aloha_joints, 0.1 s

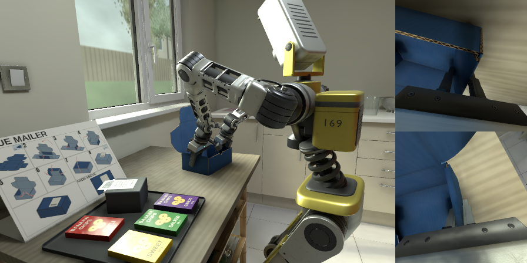R joints 92 42 -116 106 -121 58 76, 498 -177 27, 41 1 -91, 2 -100 0, 10. L joints 116 2 -143 99 -101 32 106, 489 25 47, 41 -10 -91, 0 99 -11, 32. Torso joints 382. Base. Camera -179 835 403, 61 -77 -20, -79 -62 -3
[2.026, 0.032, -2.498, 1.735, -1.770, 0.552, 1.841, 0.29, 1.605, 0.732, -2.019, 1.846, -2.115, 1.005, 1.323, 0.09, 0.382, 0.000, 0.000, 0.000]

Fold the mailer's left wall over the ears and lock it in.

[1.955, 0.008, -2.450, 1.686, -1.798, 0.731, 1.859, 0.18, 1.577, 0.732, -2.031, 1.843, -2.188, 0.980, 1.363, 0.08, 0.381, 0.000, 0.000, 0.000]
